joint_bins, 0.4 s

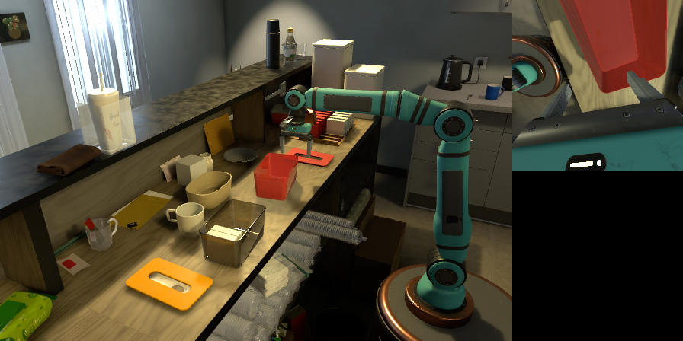R joints 12 3 88 1 89 94, 676 -122 140, 0 1 -100, 96 -27 0, 102. Base. Camera 553 1386 774, 17 -89 -43, -98 -18 -2

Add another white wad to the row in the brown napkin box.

159 129 127 128 128 98 236 128 128 128
